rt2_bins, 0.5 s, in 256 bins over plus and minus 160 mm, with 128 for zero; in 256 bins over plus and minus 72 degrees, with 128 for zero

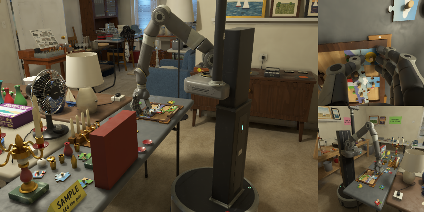R 490 179 38, 4 1 -100, 98 18 5, 27, tips 0 -28 175, 30 22 178, 0 23 179, -30 22 178. Base. Camera -743 1473 722, 60 -72 -34, -77 -63 -2

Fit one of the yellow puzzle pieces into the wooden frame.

0 128 132 142 128 128 126 213 128 131 128 128 128 128 128 128 128 128 128 128 128 128 128
